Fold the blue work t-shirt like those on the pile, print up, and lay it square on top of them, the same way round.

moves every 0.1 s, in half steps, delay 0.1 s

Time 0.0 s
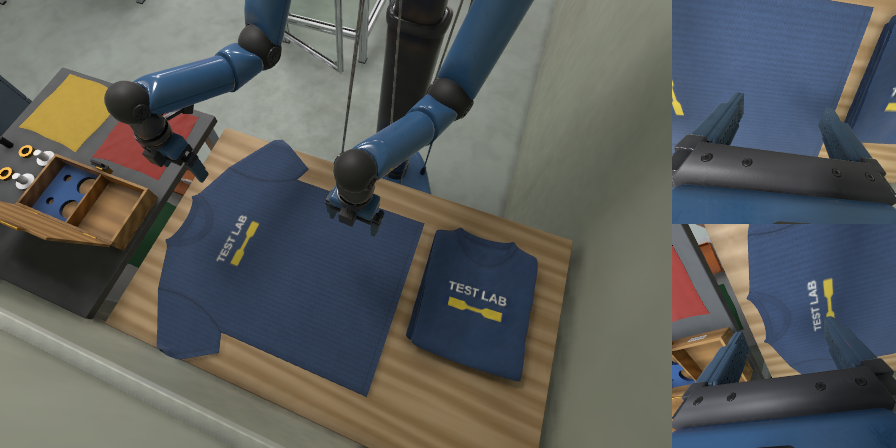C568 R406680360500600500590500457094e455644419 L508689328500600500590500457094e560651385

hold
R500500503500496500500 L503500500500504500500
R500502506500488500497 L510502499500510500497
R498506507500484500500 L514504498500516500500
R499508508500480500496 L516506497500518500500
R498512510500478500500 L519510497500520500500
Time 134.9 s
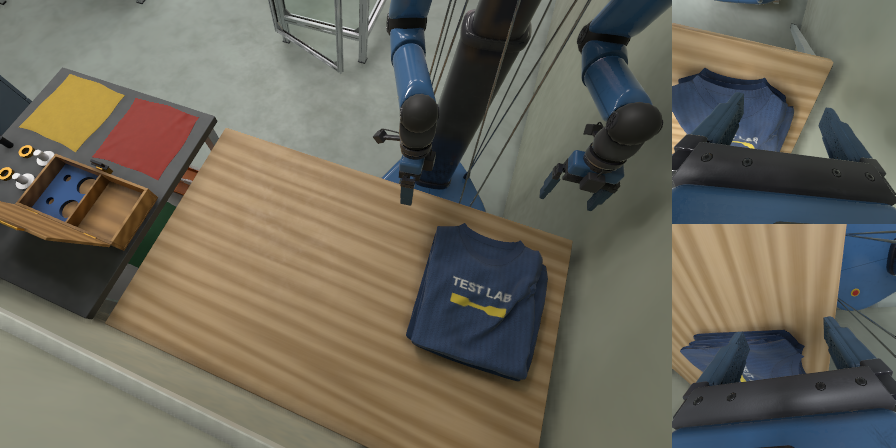C568 R545700357507598479533518593093e542654449 L634691343499598482594494466094e654653428

hold
hold
hold
hold
hold
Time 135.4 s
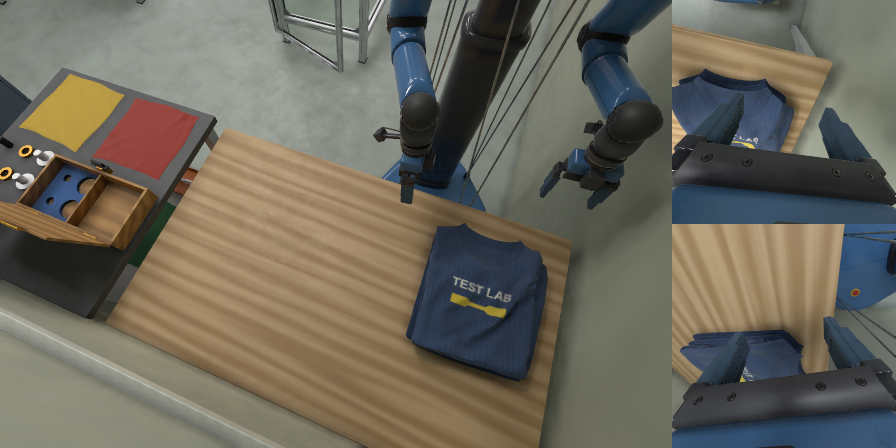C568 R545700357507598479533517593093e542654449 L634691342499598482594494466094e654653429

hold
hold
hold
hold
hold
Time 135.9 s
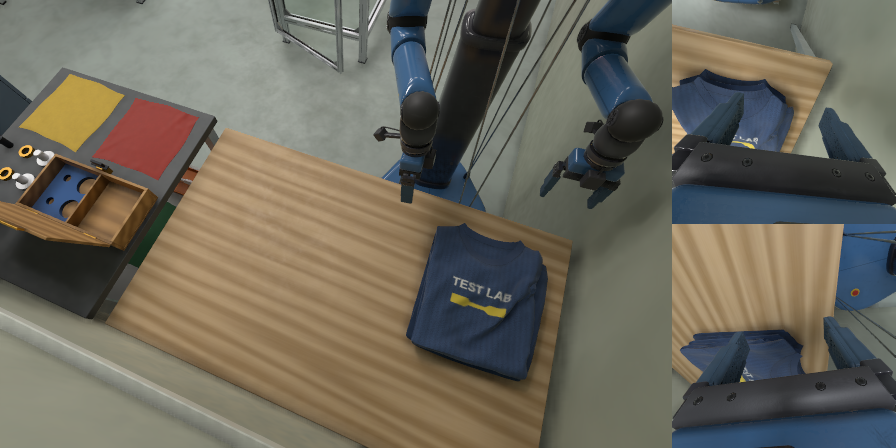C568 R545700357507598479533518593093e542654449 L634691343499598482594494466094e654653429

hold
hold
hold
hold
hold
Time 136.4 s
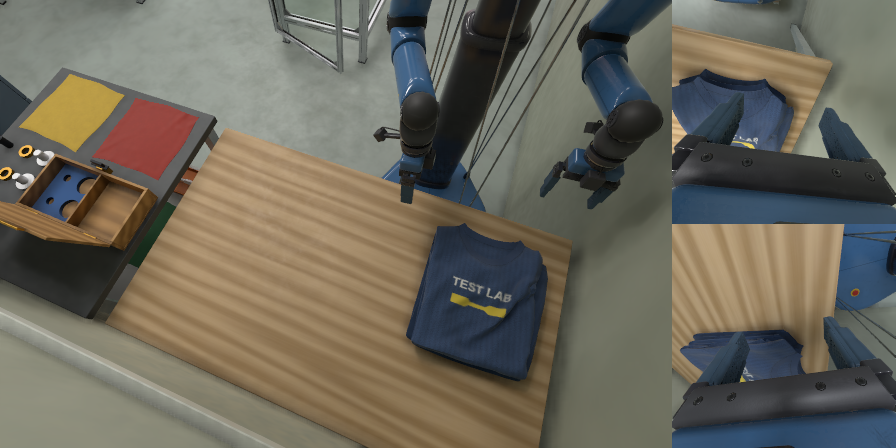C568 R545700357507598479533518593093e542654449 L634691343499598482594494466094e654653429

hold
hold
hold
hold
hold
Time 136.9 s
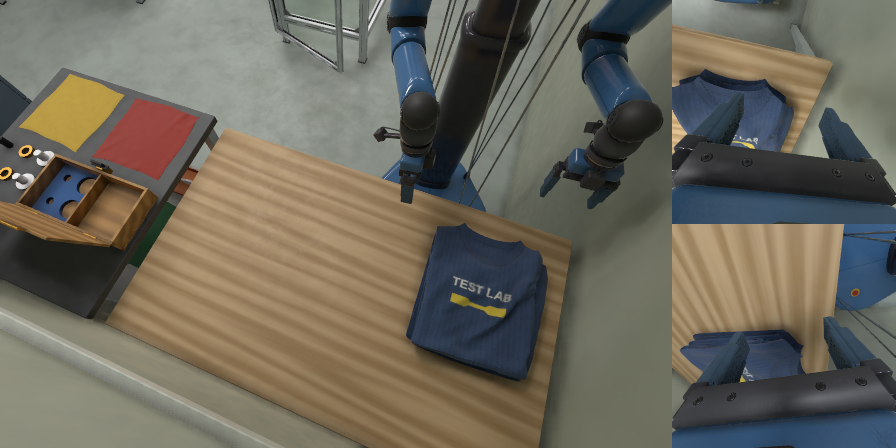C568 R545700357507598479533518593093e542654449 L634691343499598482594494466094e654653429

done
